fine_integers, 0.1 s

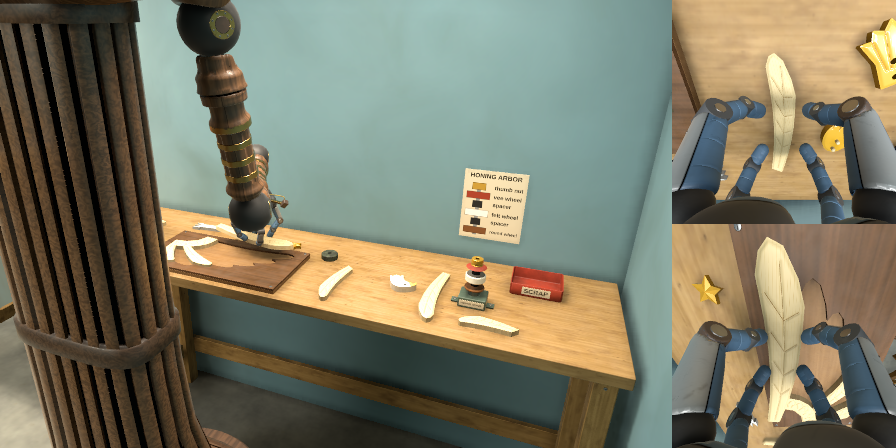R 545 -42 942, 1 7 -100, -66 75 5, 65, tips 0 -45 177, 45 1 178, 1 40 177, -42 -1 178. L 522 471 928, 0 0 -100, -71 71 0, 78, tips 0 49 179, 48 0 179, 0 -49 179, -48 0 179. Base. Camera -871 -900 1664, 86 34 -38, 37 -93 0
54515,-4212,94177,-10904,29124,956,6460,0,-4451,17743,4499,87,17832,143,3969,17684,-4173,-114,17808,52166,47059,92778,11984,-29034,-17,7775,0,4869,17904,4838,1,17889,-19,-4866,17878,-4822,47,17908,0,0,0

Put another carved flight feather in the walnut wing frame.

54016,-3870,92948,-11988,28654,922,4989,0,-4051,17609,3747,-411,17603,-82,3678,17558,-3782,229,17696,52186,47041,92779,11985,-29032,-20,7774,0,4912,17902,4828,0,17882,-43,-4855,17870,-4830,47,17902,-4,9,4
